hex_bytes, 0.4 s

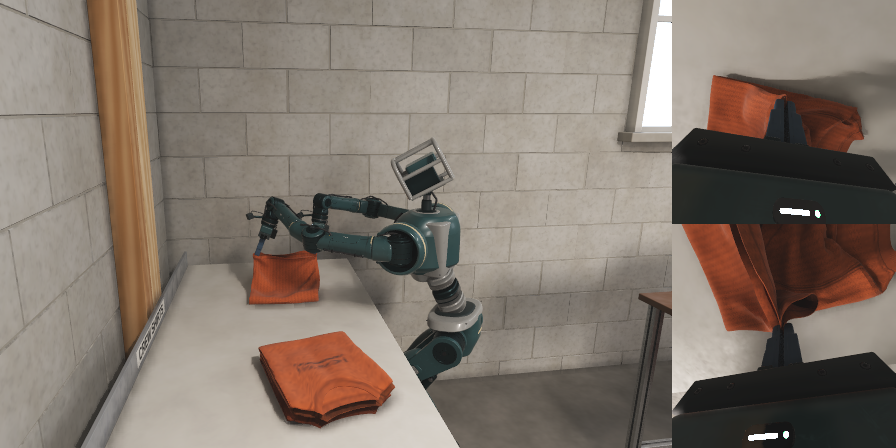R -90 566 1904, -17 98 -13, -7 12 99, 3. L -319 568 1879, -36 92 -13, -10 10 99, 3. Base. Camera 1527, 0 23 97, 100 0 0

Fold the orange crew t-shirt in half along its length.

800800800800800800FFF800800800800800800FFF9955BC7FF
